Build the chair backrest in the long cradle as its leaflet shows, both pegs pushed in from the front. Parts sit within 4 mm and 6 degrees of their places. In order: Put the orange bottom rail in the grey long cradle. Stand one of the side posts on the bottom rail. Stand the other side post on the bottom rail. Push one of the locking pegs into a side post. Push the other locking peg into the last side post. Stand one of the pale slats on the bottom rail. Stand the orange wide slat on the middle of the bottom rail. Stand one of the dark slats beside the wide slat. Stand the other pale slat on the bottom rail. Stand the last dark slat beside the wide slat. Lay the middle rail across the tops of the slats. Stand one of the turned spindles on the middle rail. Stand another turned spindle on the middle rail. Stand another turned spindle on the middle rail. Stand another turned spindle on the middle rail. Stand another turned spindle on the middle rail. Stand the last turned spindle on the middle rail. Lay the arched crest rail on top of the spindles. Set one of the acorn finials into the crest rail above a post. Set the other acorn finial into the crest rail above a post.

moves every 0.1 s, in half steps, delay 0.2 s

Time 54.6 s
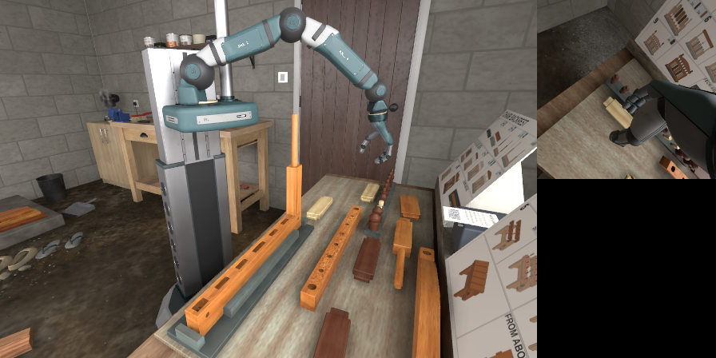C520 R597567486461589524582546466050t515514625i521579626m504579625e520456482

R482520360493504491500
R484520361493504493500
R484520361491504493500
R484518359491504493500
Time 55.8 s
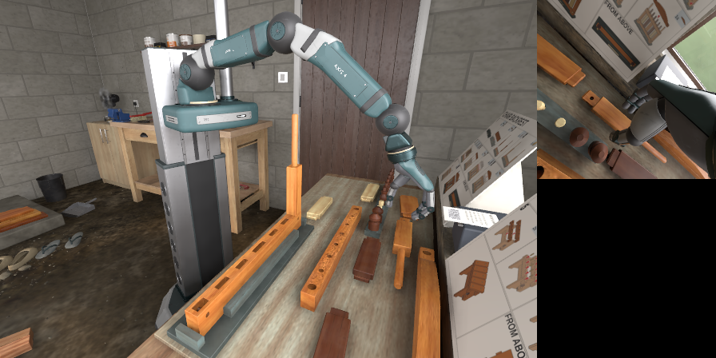C520 R588580402477597510585525454050t515514625i521579626m504579625e513472444

hold
hold
hold
R498522500
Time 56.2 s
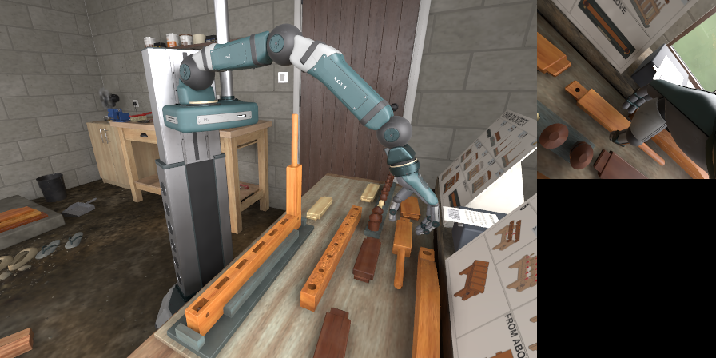C520 R588585398477597509585525454050t515514625i521579626m504579625e513476442

R498546500498500498500
R500554500
R500546500
R500526502
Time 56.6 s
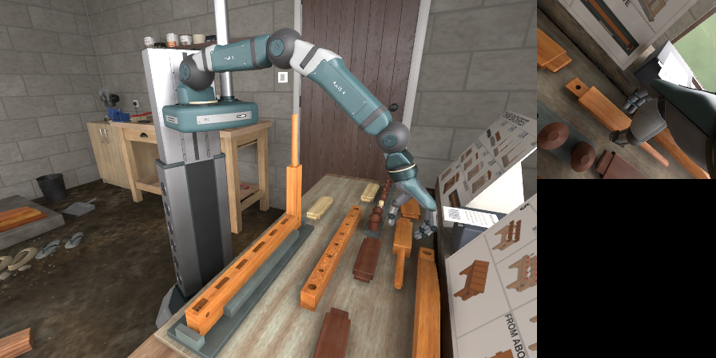C520 R588591398477597508585524454050t515514625i521579626m504579625e514481442

hold
R500500500
Rt500505500i500495500m500495500
hold
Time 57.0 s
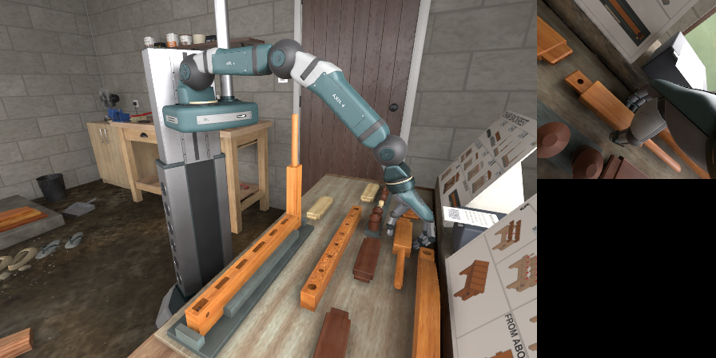C520 R588596398478597508586523454050t515514625i521579626m504579625e514484442

Rt500505500i500494500m500495500
Rt500504500i500494500m500495500
Rt500504500i500499500m500495500
Rt500499500m500495500
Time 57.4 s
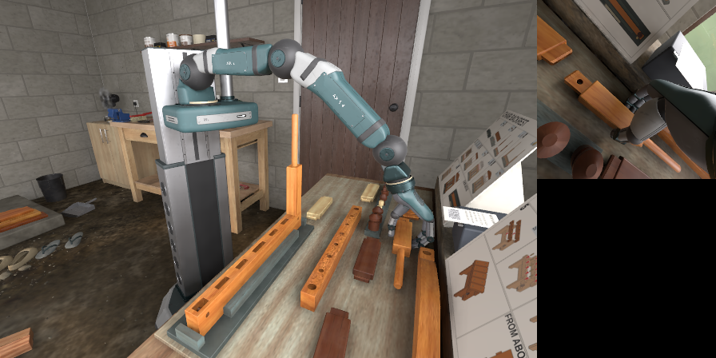C520 R588596398478597508586523454040t515519625i521573626m504574625e514484442

Rt500505499i500496499m500499499
R500500500t501512498i500490498m500497499
Rt501520496i500487497m500496498
Rt501520495m500495498
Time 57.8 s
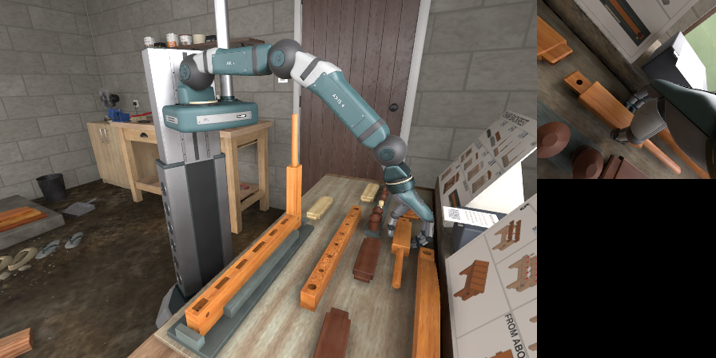C520 R588596398478597508586523454038t515519625i521572625m504572625e514484442

Ri500487497m500494498
hold
Rt502519496
hold
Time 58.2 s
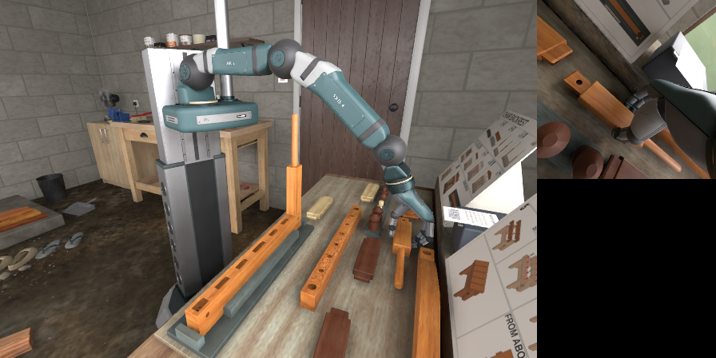C520 R588596398478597508586523454036t515520624i521571625m504572625e514484442

hold
R500470500
R499438506500498500500
R502416533496486501500
R502410565492472503500
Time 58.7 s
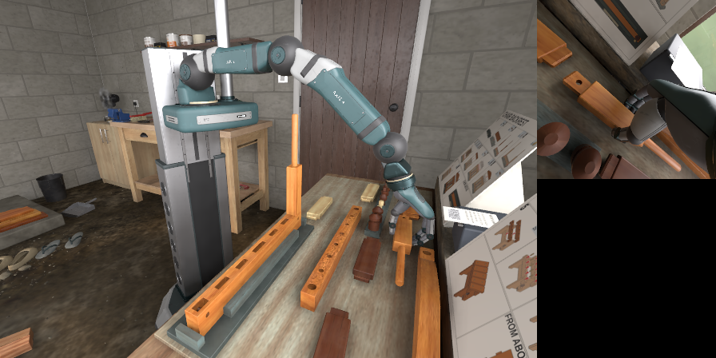C520 R588590399478597508586523454036t515521624i522571625m504572625e513478442

R504412595488458502500
R505420616485448504500
R504424624483444504500
R504424626484444502500
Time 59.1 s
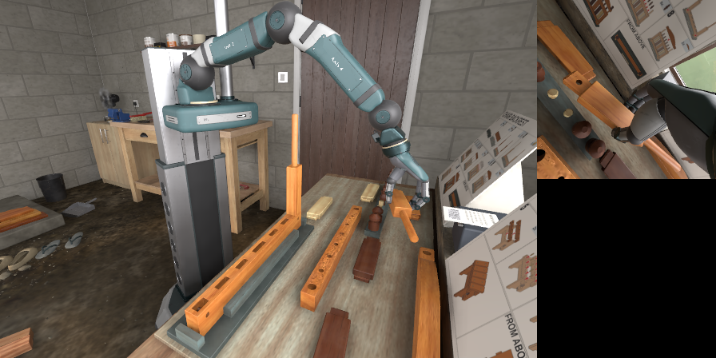C520 R589572416477597493595521478036t515521624i522571625m504572625e513457453

R503424628482444502500
R503424628482442502500
R503424628482442502500
R503424628482442500500
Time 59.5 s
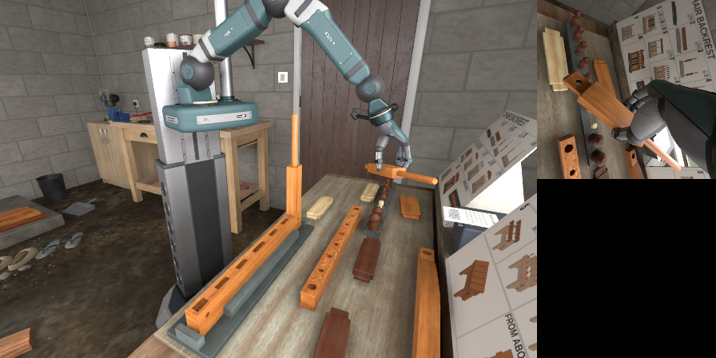C520 R589556441484594471596522516036t515521624i522571625m504572625e508440467

R503426628482442500500
R502426627480442497500
R502426625480442497500
R502426625480442497500
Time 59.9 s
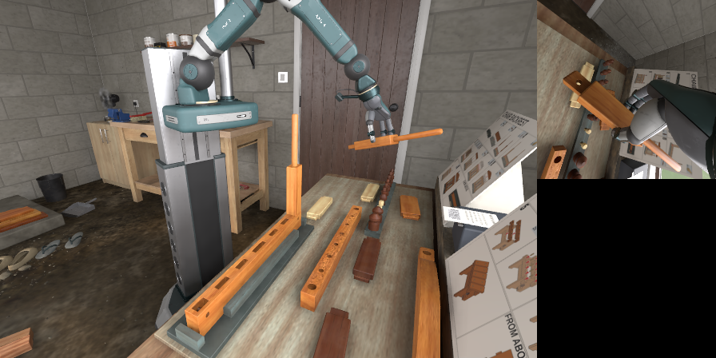C520 R590540466501589454582525551036t515521624i522571625m504572625e501428481

R502426625480442495500
R500426625481442493500
R500426625481444493500
R498426623481446491500
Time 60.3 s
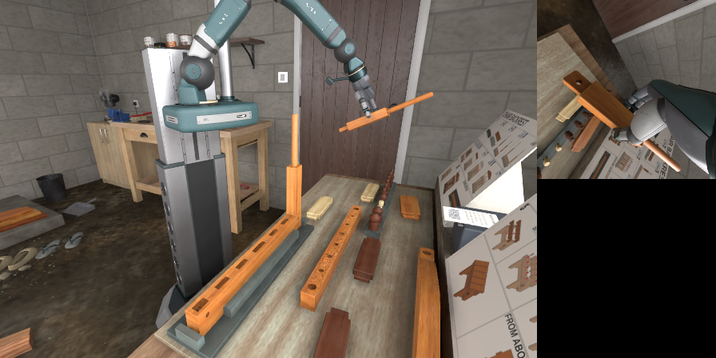C520 R591524491526581447556533576036t515521624i522571625m504572625e492420491

R499430613481448491500
R499438601483454492500
R500452579489466494500
R501468555493478495500
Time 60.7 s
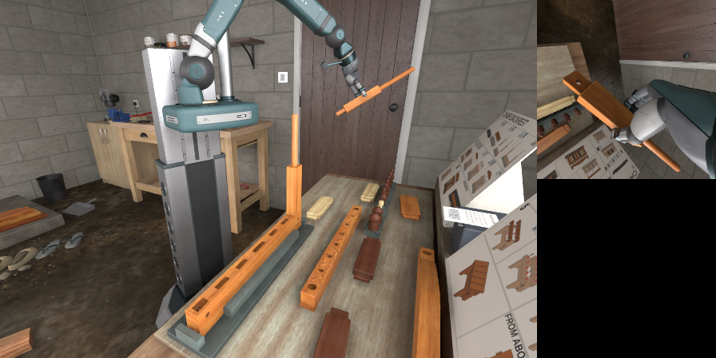C520 R592509515550571451527542587036t515521624i522571625m504572625e485416498

R500484528496488497500
hold
hold
hold
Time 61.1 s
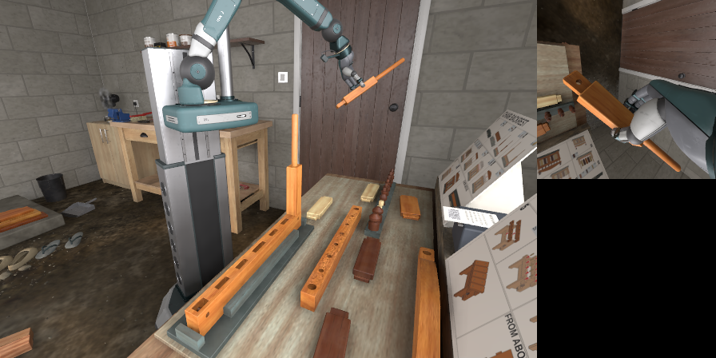C520 R592505522557568454518544588036t515521624i522571625m504572625e484416500

R480514517505498493500
R457532539510498485500t503518496i499486496
R432550558515496480500
R418564572519494476500
R416566574523492475500
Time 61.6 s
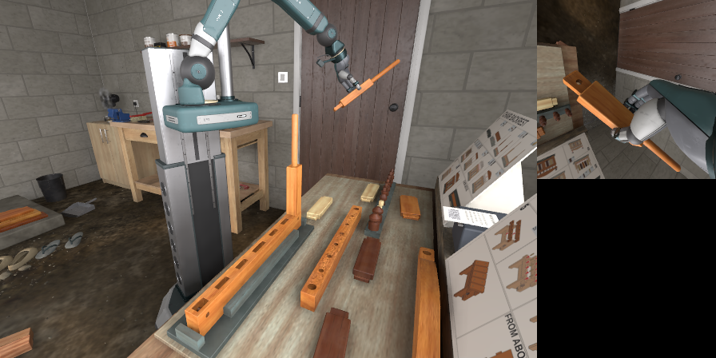C520 R587509527562566458520539590036t516521624i521571625m504572625e480414501

R422560569523492479500
R441546553518492484500
R459532537513494490500
R479516521
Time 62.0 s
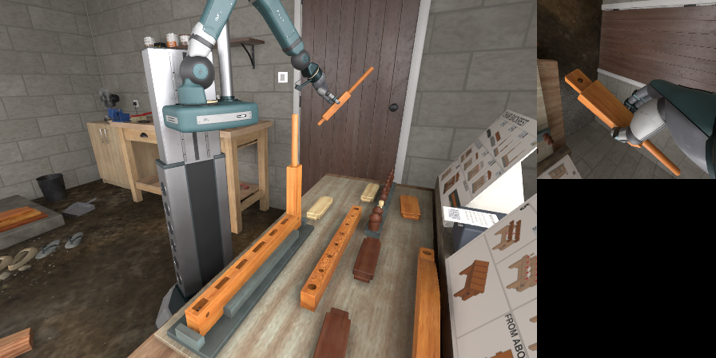C520 R571523542574560471520521596036t517520624i521571625m504571625e478414506

R491504509502498498500
Rt500519496i499486497
hold
R500500500
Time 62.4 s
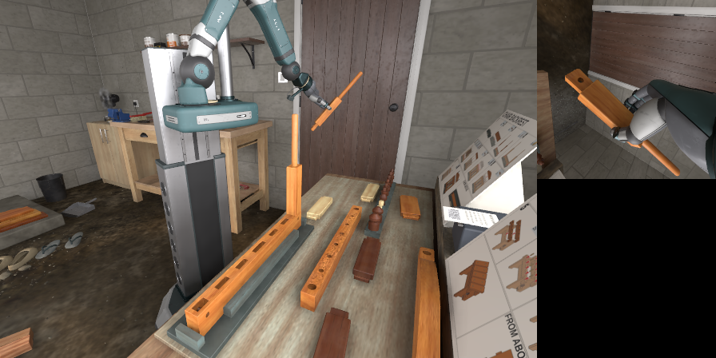C520 R567525546577559475519516597036t517520624i521571625m504571625e479414507

hold
B500500499
B500500495
B501500488
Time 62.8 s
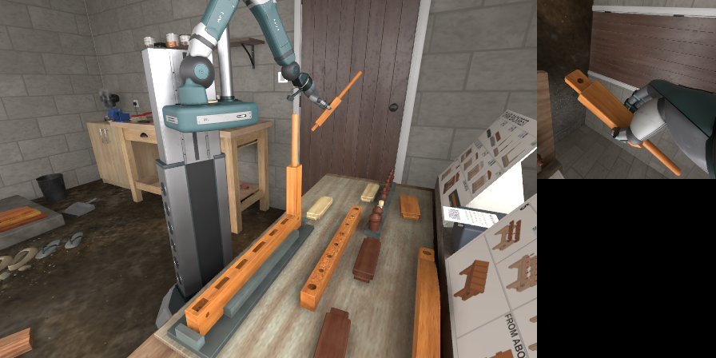C520 R567526546577559475519516597036t516521624i521571625m504572625e479415507

B501500480
B501500474
R500498498 B501500468
B502500462
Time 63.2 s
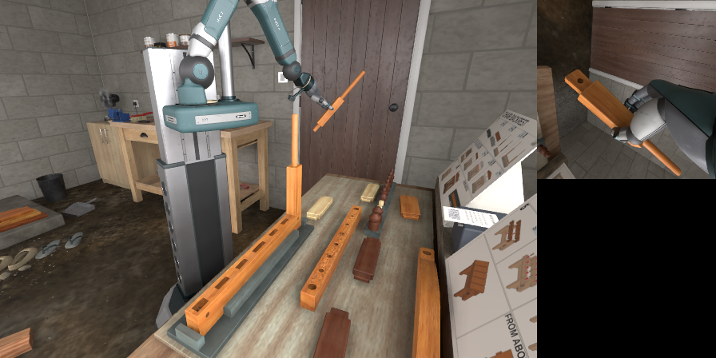C520 R569526538576559471524516596036t516521624i521571625m504572625e479415504

Rt499518496m501494499 B502500456
B503500451
B503500446
R500500498 B503500441
